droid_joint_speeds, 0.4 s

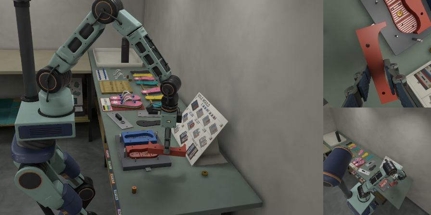R joints 27 33 -1 108 10 39 -16, 465 -194 882, 6 8 -99, 32 94 10, 29. Torso joints 351. Base. Camera 96 -1235 1559, 28 87 -41, 96 -27 8

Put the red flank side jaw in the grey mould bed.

[-0.08, -0.17, 0.19, 0.56, -0.09, -0.35, -0.32, 0.87, 0.000, 0.000, 0.000, 0.000]
